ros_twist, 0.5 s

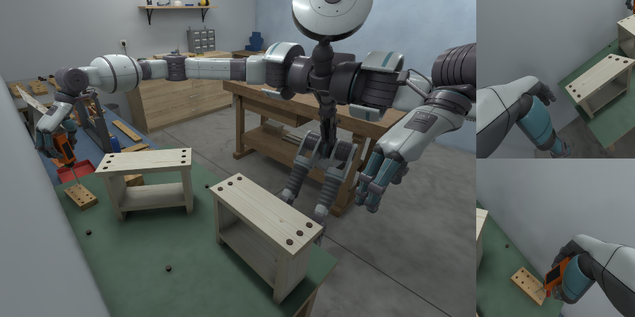R 859 -600 207, 1 -2 -100, 98 21 1, 36, tips 9 32 151, 30 85 154, 7 92 155. L 565 339 334, 0 -1 -100, -97 25 0, 100, tips 21 3 153, 30 -118 155, 6 -118 154. Base. Camera 1047 360 646, -65 -54 -53, -64 77 0

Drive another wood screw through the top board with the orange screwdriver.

right_twist: {linear: {x: -0.001, y: -0.001, z: -0.011}, angular: {x: -0.01, y: -0.04, z: 0.00}}
right_gripper: {position: 0.021}
right_thumb: {thumb_x: 0.000, thumb_y: 0.000, thumb_z: 0.000}
right_index: {index_x: 0.000, index_y: 0.000, index_z: 0.000}
right_middle: {middle_x: 0.000, middle_y: 0.000, middle_z: 0.000}
left_twist: {linear: {x: 0.000, y: 0.000, z: 0.000}, angular: {x: 0.00, y: 0.00, z: 0.00}}
left_gripper: {position: 0.100}
left_thumb: {thumb_x: 0.000, thumb_y: 0.000, thumb_z: 0.000}
left_index: {index_x: 0.000, index_y: 0.000, index_z: 0.000}
left_middle: {middle_x: 0.000, middle_y: 0.000, middle_z: 0.000}
cmd_vel: {linear: {x: 0.000, y: 0.000}, angular: {z: 0.000}}
